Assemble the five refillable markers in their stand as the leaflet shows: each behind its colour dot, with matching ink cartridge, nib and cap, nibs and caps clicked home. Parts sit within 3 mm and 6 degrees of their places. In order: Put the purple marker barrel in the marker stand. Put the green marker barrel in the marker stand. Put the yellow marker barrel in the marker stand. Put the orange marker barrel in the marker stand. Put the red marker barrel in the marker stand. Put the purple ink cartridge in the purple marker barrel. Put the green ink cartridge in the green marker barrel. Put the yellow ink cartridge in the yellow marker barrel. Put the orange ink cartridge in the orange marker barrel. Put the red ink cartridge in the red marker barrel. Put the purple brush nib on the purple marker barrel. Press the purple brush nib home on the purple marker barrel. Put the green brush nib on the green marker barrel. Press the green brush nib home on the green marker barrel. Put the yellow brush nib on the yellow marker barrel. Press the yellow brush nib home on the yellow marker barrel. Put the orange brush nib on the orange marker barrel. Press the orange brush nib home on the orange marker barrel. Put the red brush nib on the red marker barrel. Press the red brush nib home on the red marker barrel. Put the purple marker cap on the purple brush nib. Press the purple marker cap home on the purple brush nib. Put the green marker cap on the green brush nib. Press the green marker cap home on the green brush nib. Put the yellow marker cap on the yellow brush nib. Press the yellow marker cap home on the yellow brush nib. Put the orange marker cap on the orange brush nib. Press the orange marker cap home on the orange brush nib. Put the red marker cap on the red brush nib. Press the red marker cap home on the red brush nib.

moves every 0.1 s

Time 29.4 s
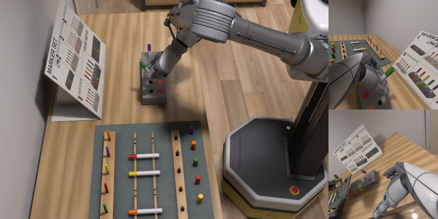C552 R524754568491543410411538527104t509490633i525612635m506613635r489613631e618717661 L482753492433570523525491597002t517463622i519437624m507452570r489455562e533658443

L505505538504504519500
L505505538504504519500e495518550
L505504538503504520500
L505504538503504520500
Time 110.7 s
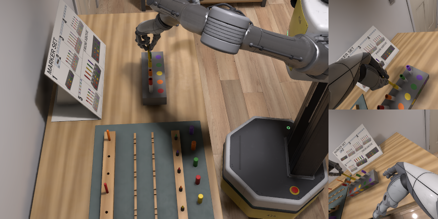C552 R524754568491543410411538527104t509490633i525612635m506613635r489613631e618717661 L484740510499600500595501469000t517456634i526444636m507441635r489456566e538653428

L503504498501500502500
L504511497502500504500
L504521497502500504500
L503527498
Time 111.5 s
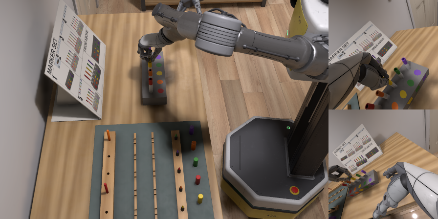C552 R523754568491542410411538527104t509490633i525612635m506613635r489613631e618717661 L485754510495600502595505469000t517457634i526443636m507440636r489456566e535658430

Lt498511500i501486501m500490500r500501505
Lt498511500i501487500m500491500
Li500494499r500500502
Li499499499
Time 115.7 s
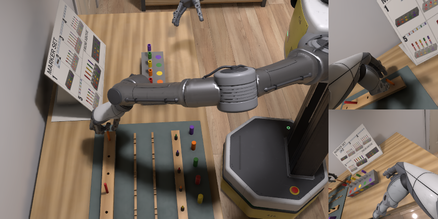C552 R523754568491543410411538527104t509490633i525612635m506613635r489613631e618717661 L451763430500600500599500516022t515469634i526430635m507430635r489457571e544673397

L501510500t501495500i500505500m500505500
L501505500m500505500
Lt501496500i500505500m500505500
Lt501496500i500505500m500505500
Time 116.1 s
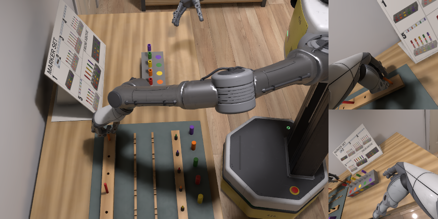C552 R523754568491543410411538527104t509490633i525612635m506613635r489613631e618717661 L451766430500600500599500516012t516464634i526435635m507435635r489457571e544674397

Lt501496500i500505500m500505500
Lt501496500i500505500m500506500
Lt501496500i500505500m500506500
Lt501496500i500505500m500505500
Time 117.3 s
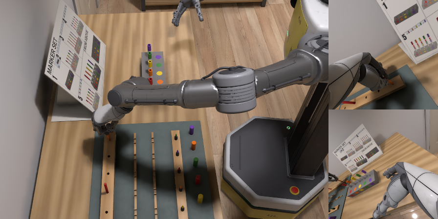C552 R523754568491543410411538527104t509490633i525612635m506613635r489613631e618717661 L450763430500600500599500516000t517458634i526442635m507444635r489456566e544673397

L502469500
L504460504500501500500
L507453510500502500500
L513455522500505500500e508478503
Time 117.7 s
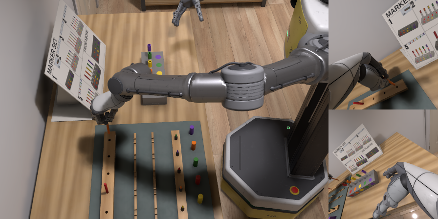C552 R523754568491543410411538527104t509490633i525612635m506613635r489613631e618717661 L452748432500600500599500514000t517458634i526442635m507444635r489456566e548667395

L520464534500507500500
L525475544500509500500
L527484549500510499500
L528489550500511499500
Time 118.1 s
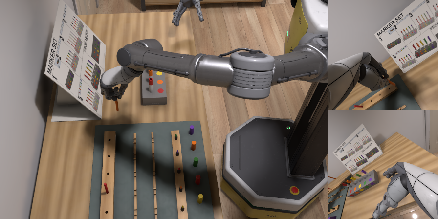C552 R524754568491543410411538527104t509490633i525612635m506613635r489613631e618717661 L460737449499600499600501503000t517458634i526442635m507444635r489456566e551659397

L528490551500511500500
L529492551500510500500e495488518
L529493551501510499500e493488521
L529495551501511499500
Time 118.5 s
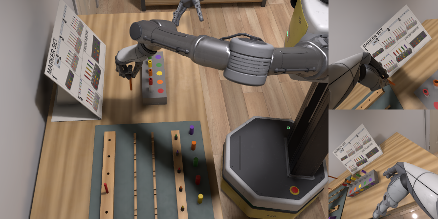C552 R524754568491543410411538527104t509490633i525612635m506613635r489613631e618717661 L471733470499600499599501488000t517458634i526442635m507444635r489456566e549654403

L529497550500511499500
L528499549500510500500
L527501547501510500500
L522506536501508500500e491498522
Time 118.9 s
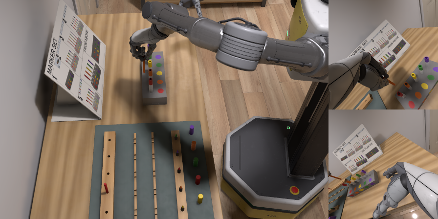C552 R523754568491543410411538527104t509490633i525612635m506613635r489613631e618717661 L482733491499600500596501473000t517458634i526442635m507444635r489456566e546651413

L514511522500505499500e492501517
L507510510e494503510
Le496503504
L501501498501500500500
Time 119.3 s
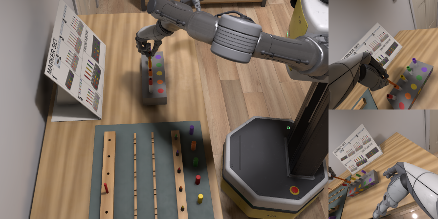C552 R523754568491543410411538527104t509490633i525612635m506613635r489613631e618717661 L486737498500600499595500469000t517458634i526442635m507444635r489456566e544651417

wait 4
L501499499
hold
hold
hold
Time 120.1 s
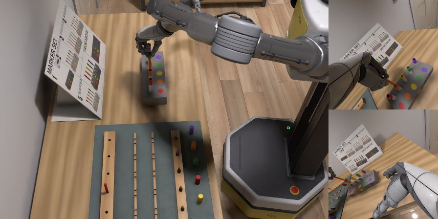C552 R524754568491543410411538527104t509490633i525612635m506613635r489613631e618717661 L486737498500600500595500469000t517458634i526442635m507444635r489456566e544651417

hold
L501499498
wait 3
L501501497
L502503496
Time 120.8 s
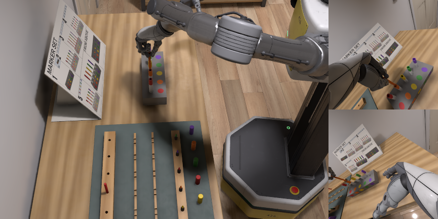C552 R524754568491542410411538527104t509490633i525612635m506613635r489613631e618717661 L486737497500600500595500469000t517458634i526442635m507444635r489456566e544651417

L502504497
L501505499
L501505499
L501505499
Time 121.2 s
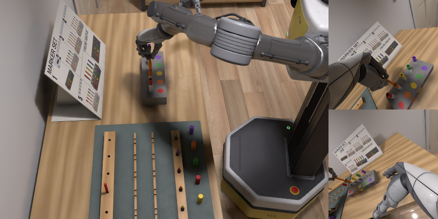C552 R524754568491543410411538527104t509490633i525612635m506613635r489613631e618717661 L486739497500600500595500469000t517458634i526442635m507444635r489456566e543652417

L501503499
hold
hold
hold
L501505500499500500500
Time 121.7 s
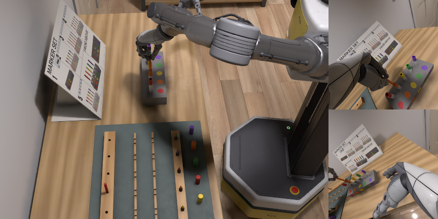C552 R524754568491543410411538527104t509490633i525612635m506613635r489613631e618717661 L486740497500600500595500469000t517458634i526442635m507444635r489456566e543652417

L501513501499500499500
L500522500
L500527499
L501525499
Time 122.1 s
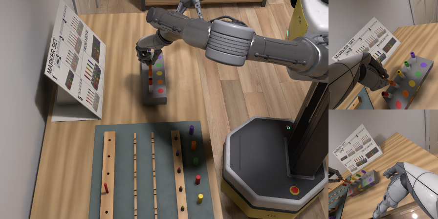C552 R523754568491543410411538527104t509490633i525612635m506613635r489613631e618717661 L485748497501600499595499469000t517458634i526442635m507444635r489456566e540656419

L502521499t500496499e493507508
L502513499t500500499i500499500m500498500r500500501e495505507
L501506499t499506500i500493500m500491500r500501504
Lt498510500i501489500m500487500r500501505
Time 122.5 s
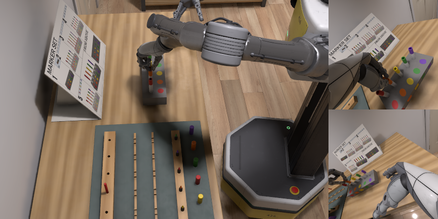C552 R524754568491542410411538527104t509490633i525612635m506613635r489613631e618717661 L486755498501600499595499469003t517459634i526440635m507441635r489456567e538658421

Li500490500m500488500
Lr500500502
Li499498500
Lm500500501
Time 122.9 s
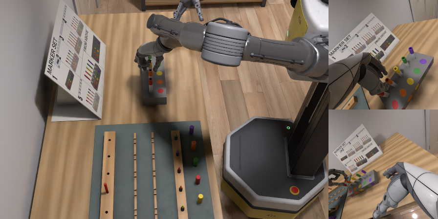C552 R524754568491543410411538527104t509490633i525612635m506613635r489613631e618717661 L486755497501600499595499469022t516468634i526430635m507430635r489457571e538658421

L501498498
L500493495500499500500
L498488488500498500500
L494489473500496500500
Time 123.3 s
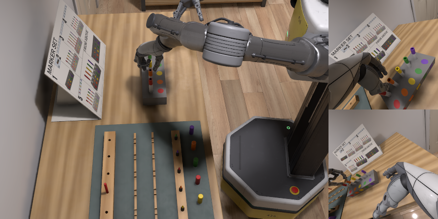C552 R523754568491542410411538527104t509490633i525612635m506613635r489613631e618717661 L485752495501600499595499470022t515468634i525430635m507430636r489457571e539657419

L490493458500493500500
L486497448500491500500
L485499444500490500500e513505470
L485501443500490500500e514504472
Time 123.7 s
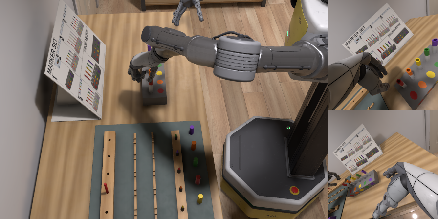C552 R524754568491543410411538527104t509490633i525612635m506613635r489613631e618717661 L480751476501600499598499481022t515468634i525430635m507430636r489457571e545658406

L485500444500490501500
L485500444500490501500
L485500443500490500500
L484500443500490500500
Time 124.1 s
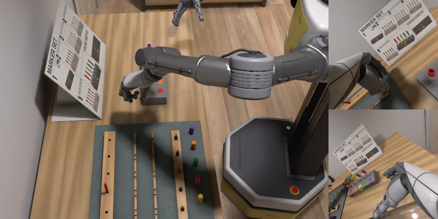C552 R524754568491542410411538527104t509490633i525612635m506613635r489613631e618717661 L474751453501600500600499495022t515468634i525430635m507430636r489457571e552660395

L485500444500490500500e511508482
L485501444500490500500e510506485
L485500445500490501500
L485500444499490501500
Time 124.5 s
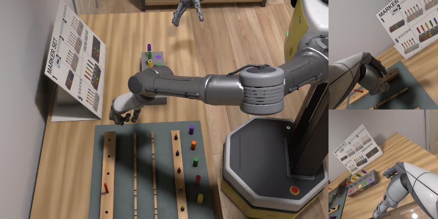C552 R524754568491543410411538527104t509490633i525612635m506613635r489613631e618717661 L467751430501600500600499510022t515468634i525430635m507430636r489457571e558663387

L485500444499490501500
L485500444500489501500
L485500444500489501500
L485500445500490500500
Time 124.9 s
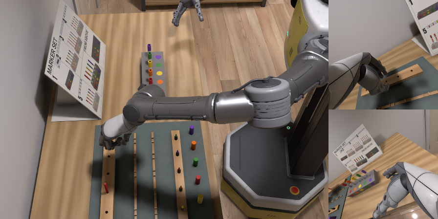C552 R524754568491543410411538527104t509490633i525612635m506613635r489613631e618717661 L461752406501600500597499525022t515468634i525430635m507430636r489457571e561668382

L485501445500490500500e497511498
L485504447500490501500
L487508452499491502500
L491513466499494501500
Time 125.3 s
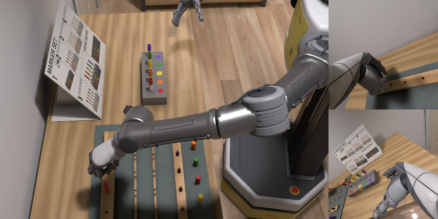C552 R523754568491543410411538527104t509490633i525612635m506613635r489613631e618717661 L455754384501600501593499538022t515468634i525430635m507430636r489457571e560674380

L496516482499497501500
L499511494
hold
hold
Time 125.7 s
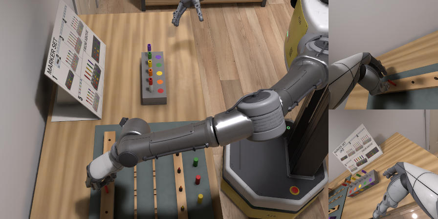C552 R523754568491543410411538527104t509490633i525612635m506613635r489613631e618717661 L454759379500600500592500540022t515468634i525430635m507430636r489457571e558677380

hold
hold
hold
L501499502
hold
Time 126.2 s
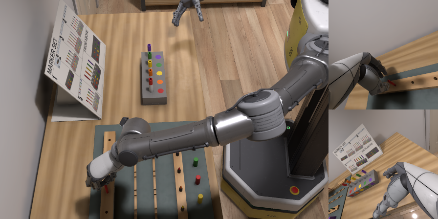C552 R523754568491543410411538527104t509490633i525612635m506613635r489613631e618717661 L454759380500600500592500540022t515468634i525430635m507430636r489457571e558677380

L501498502
hold
hold
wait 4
L502505500
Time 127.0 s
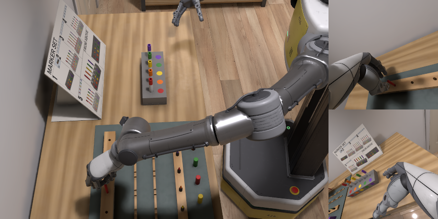C552 R523754568491543410411538527104t509490633i525612635m506613635r489613631e618717661 L454759380500600500592500540022t515468634i525430635m507430636r489457571e558676380

L502511500
L501515500
L501515500t500499500i500501500m500503499
L501510500t501496500i500504500m500506499
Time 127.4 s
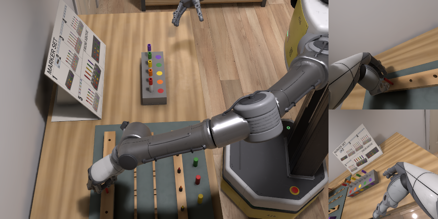C552 R523754568491543410411538527104t509490633i525612635m506613635r489613631e618717661 L454765380500600500592500540020t516468634i525430635m507432635r489457571e557679381

L502505500500499500500
Lt501496500i500504500m500505500
Lt501497500i500504500m500504500
Lt501497500i500504500m500504500
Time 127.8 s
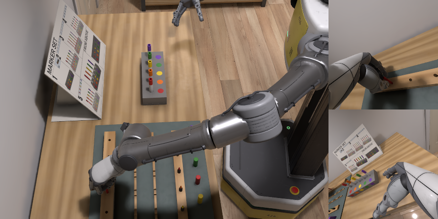C552 R524754568491543410411538527104t509490633i525612635m506613635r489613631e618717661 L454766380500600500591500541010t516463634i525435635m507438635r489457571e556680381

Lt501497500i500505500m500505500
Lt501497500i500505500m500504500
Lt501497500i500505500m500505500
Lt501497500i500505500
